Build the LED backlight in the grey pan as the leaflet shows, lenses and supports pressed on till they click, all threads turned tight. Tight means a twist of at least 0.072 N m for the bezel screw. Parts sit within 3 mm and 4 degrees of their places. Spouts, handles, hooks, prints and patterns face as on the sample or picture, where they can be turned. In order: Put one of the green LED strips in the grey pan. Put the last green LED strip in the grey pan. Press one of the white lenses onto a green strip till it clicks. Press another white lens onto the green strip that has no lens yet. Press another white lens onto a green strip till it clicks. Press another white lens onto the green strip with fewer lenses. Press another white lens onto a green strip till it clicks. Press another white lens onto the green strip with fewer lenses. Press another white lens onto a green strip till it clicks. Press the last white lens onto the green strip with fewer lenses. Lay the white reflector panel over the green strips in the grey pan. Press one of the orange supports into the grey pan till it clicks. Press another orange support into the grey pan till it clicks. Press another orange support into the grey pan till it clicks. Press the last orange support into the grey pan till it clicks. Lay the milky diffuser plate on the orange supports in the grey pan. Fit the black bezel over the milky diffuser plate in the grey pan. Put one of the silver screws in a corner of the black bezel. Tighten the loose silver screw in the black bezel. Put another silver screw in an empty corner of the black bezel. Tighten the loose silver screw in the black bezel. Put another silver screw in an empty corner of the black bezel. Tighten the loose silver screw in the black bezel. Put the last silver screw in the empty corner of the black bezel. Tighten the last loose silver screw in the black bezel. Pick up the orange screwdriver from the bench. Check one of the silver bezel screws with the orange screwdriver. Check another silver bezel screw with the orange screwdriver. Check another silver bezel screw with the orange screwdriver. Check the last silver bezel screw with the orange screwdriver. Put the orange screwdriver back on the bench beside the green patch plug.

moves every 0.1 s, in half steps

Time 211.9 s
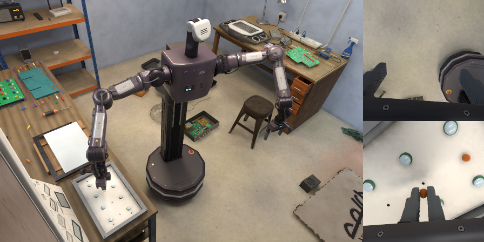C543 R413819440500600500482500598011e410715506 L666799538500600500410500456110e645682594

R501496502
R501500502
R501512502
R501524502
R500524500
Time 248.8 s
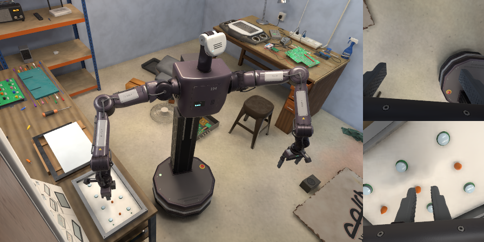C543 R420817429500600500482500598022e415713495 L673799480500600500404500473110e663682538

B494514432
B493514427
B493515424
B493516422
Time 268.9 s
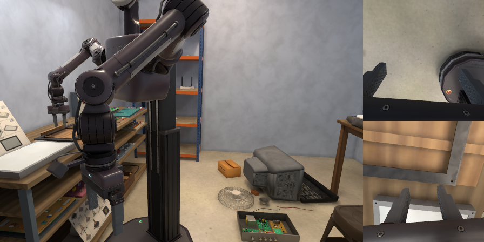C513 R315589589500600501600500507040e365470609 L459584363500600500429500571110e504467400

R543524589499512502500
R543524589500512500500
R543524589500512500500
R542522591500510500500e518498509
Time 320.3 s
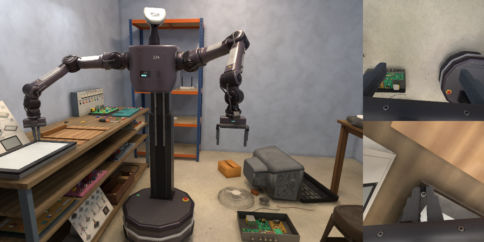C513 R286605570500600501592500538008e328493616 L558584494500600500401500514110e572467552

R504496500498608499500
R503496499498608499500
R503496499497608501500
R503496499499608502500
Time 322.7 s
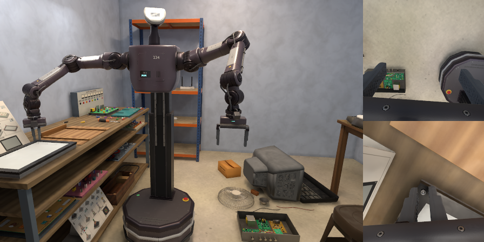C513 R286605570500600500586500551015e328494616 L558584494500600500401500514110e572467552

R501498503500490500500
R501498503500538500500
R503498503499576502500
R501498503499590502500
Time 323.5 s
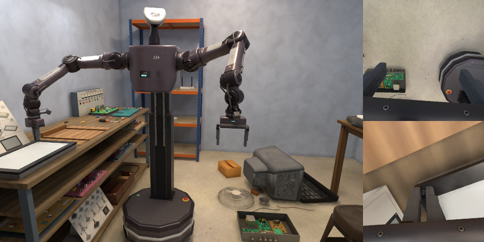C513 R286605570500600500586500449007e328493616 L558584494500600500401500514110e572467552

R504498501498594499500
R504498501500594500500
R504498501500588500500
R504498501500554500500
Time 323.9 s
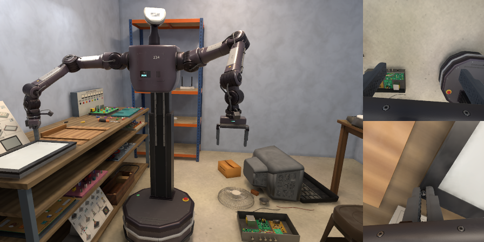C513 R286605570500600500538500407007e328493616 L558584494500600500401500514110e572467552

R504498501500520500500
hold
hold
R502498501498500499511
hold
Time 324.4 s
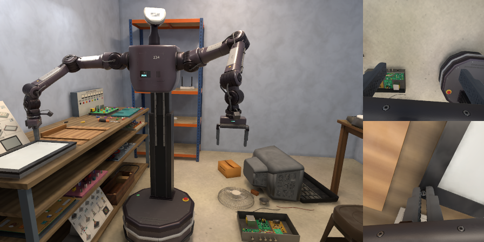C513 R286605570500600500534500406007e328493616 L558584494500600500401500514110e572467552

hold
hold
R501496503
R503488503
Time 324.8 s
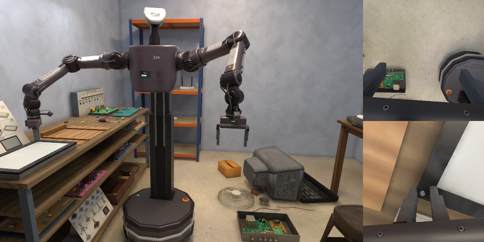C513 R286605570500600500534500406018e328493616 L558584494500600500401500514110e572467552

R503478503
R503476503
R503478503
R503486503
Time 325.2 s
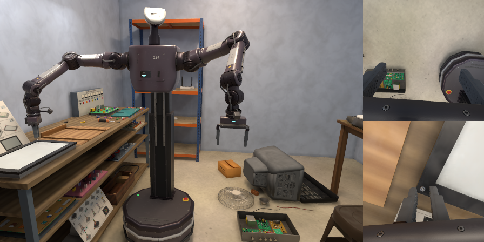C513 R286601570500600500534500406018e327489616 L558584494500600500401500514110e572467552

hold
hold
hold
B496499495
B489496487
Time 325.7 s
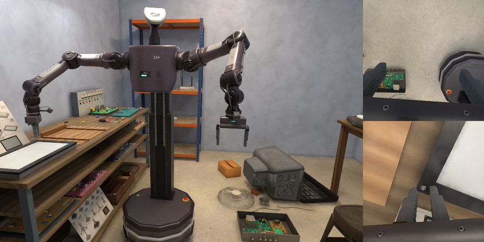C513 R286601571500600500534500406018e327488617 L557584494500600500401500514110e571467552

B482494477
B474492467
B467490458
B461487451
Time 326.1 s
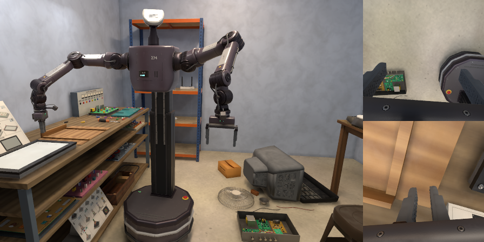C513 R280600599500600500525500403018e326488641 L543584497500600500403500524110e563467553

B455486444
B450485437
B446485432
B442484427
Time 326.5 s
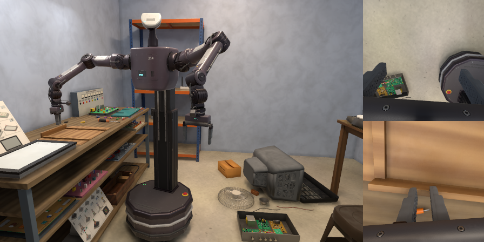C513 R277601656500600500506500400018e330488688 L516584506500600500409500542110e546467557

B439483424
B437483421
B436483420
B437483421
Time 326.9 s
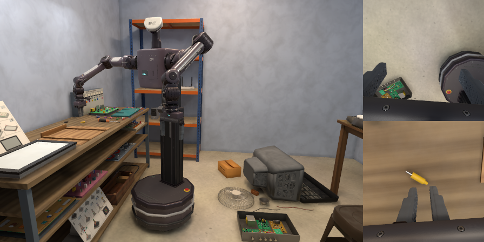C513 R289601728500600500482500402018e348488746 L485584525500600500422500562110e527467567

B438483422
B440483424
B442484427
B446485432
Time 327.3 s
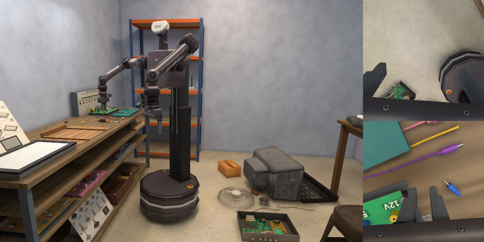C513 R317601792500600500459500409018e379488796 L460584549500600500438500579110e510467581

B451486438
B456487444
B462488452
B468490459
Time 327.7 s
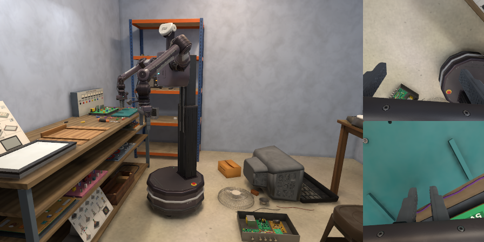C513 R347601835500600500444500417018e409488829 L446584571500600500453500588110e500467593

B475492468
B482494477
B490496487
hold
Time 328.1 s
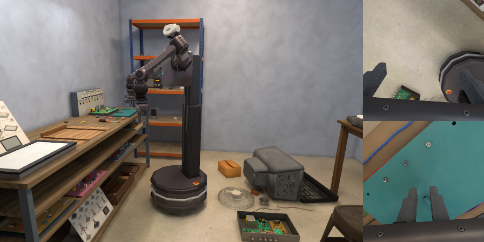C513 R362601852500600500438500422018e423488841 L441584581500600500460500592110e496467599

hold
hold
hold
hold
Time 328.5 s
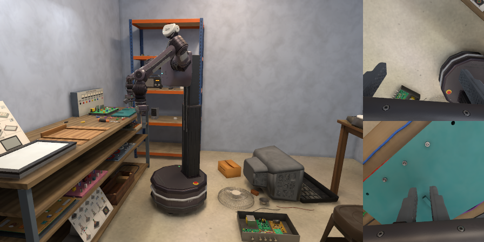C513 R362601851500600500438500422018e423488841 L440584580500600500460500592110e496467599

hold
hold
hold
R512498507500492500500
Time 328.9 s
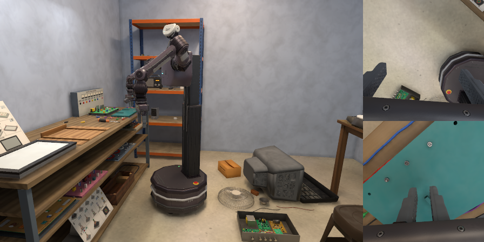C513 R362601852500600500438500422018e423488841 L441584581500600500460500592110e497467599

R523498517500484500500
R534498528500474500500
R540500535500466500500
R542500535500464500500
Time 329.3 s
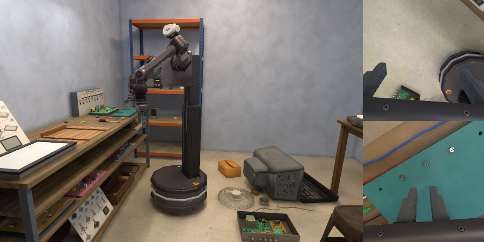C513 R368601858500600500454500411018e423481840 L441584581500600500460500592110e497467599

R535502531500466500500
R527506525500476500500
R521512517500488500500
R514508509
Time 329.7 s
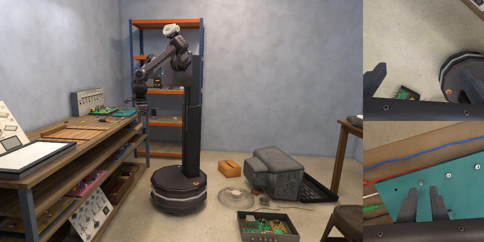C513 R374603863500600500471500404018e424479840 L440584581500600500460500592110e497467599

hold
hold
hold
R503516499
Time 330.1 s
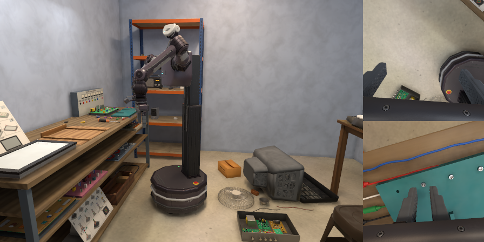C513 R375603864500600500471500404018e424479840 L440584581500600500460500592110e497467599

R502534501
R502536501499500502500
R503526499
R504514500
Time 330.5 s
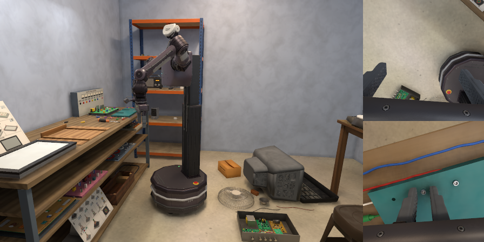C513 R375611863500600499471499404018e424485841 L440584581500600500460500592110e497467599

hold
R503498499
R503498499500500500482
R503498499
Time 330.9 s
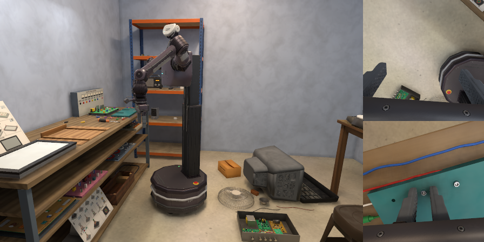C513 R375611864500600500471500404018e424486841 L440584581500600500460500592110e497467599

hold
hold
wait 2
R503496499
R503484499
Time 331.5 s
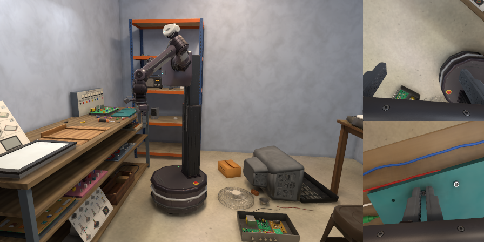C513 R375611864500600500471500404007e424486841 L440584581500600500460500592110e497467599

R503470499
R502454501
R503446499
R503448499
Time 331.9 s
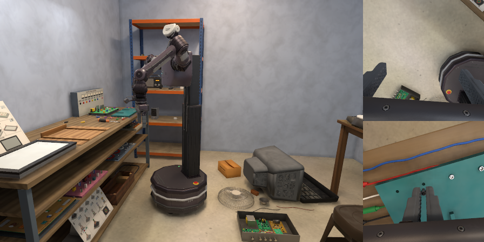C513 R375602864500600500471500404007e424477840 L440584581500600500460500592110e497467599

R503460499
R503478499
R502492501
hold
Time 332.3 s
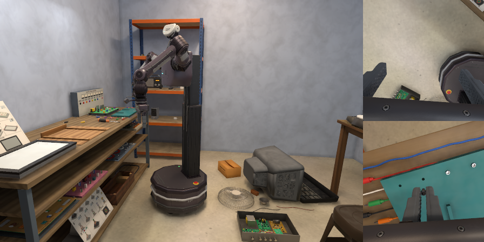C513 R375597863500600500471500404007e424473839 L440584581500600500460500592110e497467599

hold
R503498499
B502502504
B506505512
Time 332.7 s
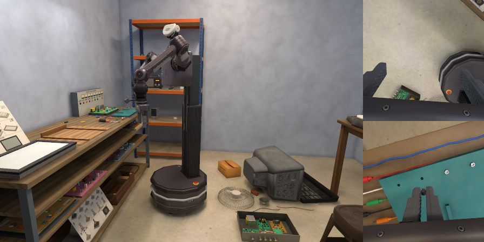C513 R374597862500600499472499404007e424473839 L442584580500600500459500591110e497467599

B510509521
B514512528
B517516536
B521519544
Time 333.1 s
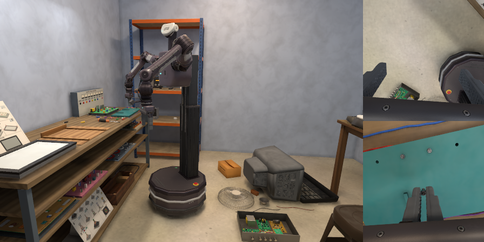C513 R357597841500600500481499402007e412473825 L452584567500600500451500587110e504467592

B524522551
B526525556
B528528562
B531530567
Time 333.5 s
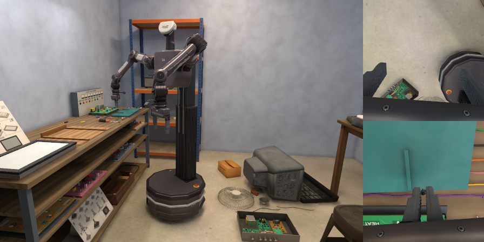C513 R334597799500600499499499400007e391473795 L476584547500600500436500577110e522467581

B533532572
B534534575
B535535578
B536536580
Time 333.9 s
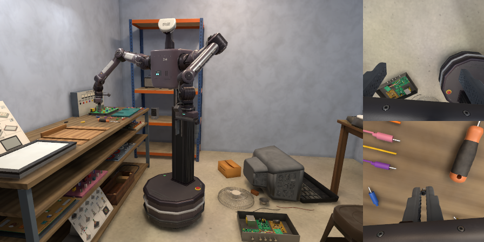C513 R315597739500600500523500403007e372473749 L512584527500600500420500560110e549467571

B537536581
B537537582
B537536581
B536536579
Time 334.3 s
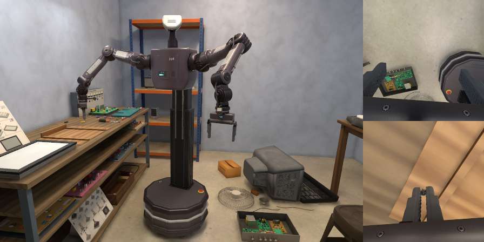C513 R310597672500600500546500411007e363473696 L555584515500600500407500538110e579467568

B535534576
B533533573
B531531569
B529529564
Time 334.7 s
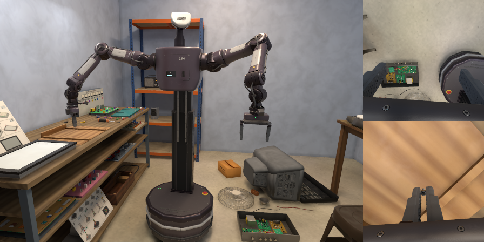C513 R321597614500600500564500424007e367473648 L594584515500600500401500516110e606467571

B527526559
B525523553
B522520546
B518517539
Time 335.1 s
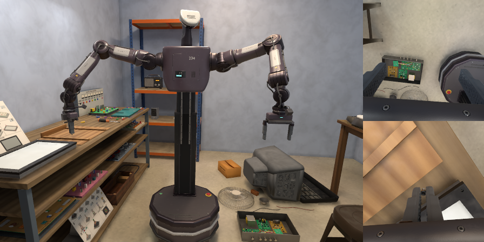C513 R336597574500600500576500435007e377473613 L621584519500600500400500501110e626467578

B514513531
B511509523
B507506515
B503503507
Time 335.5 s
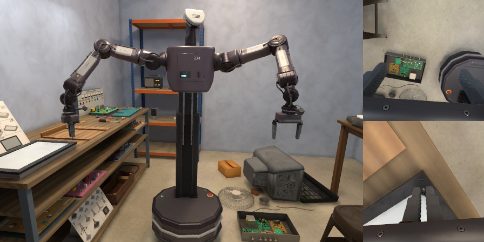C513 R344597560500600500580500440007e383473598 L632584523500600500400500494110e634467582

hold
hold
R501504513500496500500
R503506520500486500500
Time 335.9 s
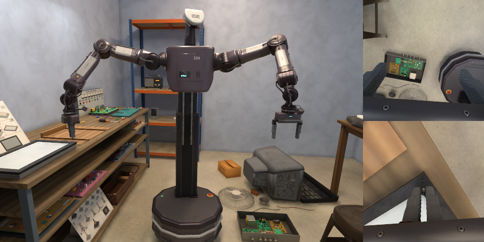C513 R344598562500600500581500442007e384473598 L631584523500600500400500494110e634467582

R503502516500450500500
R502498505500412500500
R501498503499396502500
R501498503499392502500
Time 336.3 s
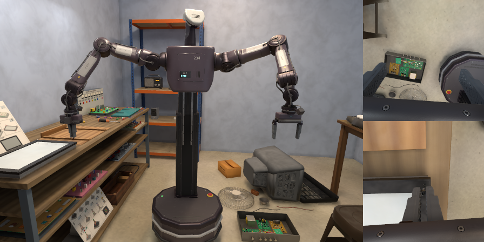C513 R344598563500600500600500503007e384471596 L631584523500600500400500494110e634467581

R501498503500392500500e509488471
R501498503500394500500
R502498501500394500500
R502498501500392500500
